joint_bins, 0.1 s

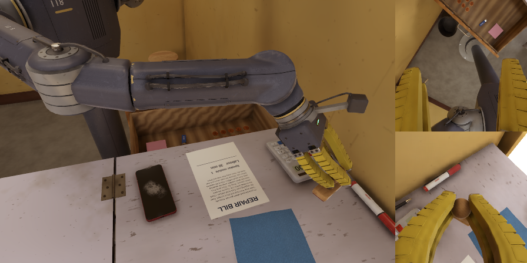R joints 89 5 -91 50 -138 61 -151, 918 6 290, 71 13 -69, 18 -98 0, 16. L joints -16 138 50 118 -72 106 -150, 369 248 570, 0 0 -100, 15 -99 0, 110. Camera 883 -385 670, -47 57 -68, 78 63 -1

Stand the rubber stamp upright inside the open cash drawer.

128 129 127 131 127 129 130 1 128 128 128 128 128 128 128 255
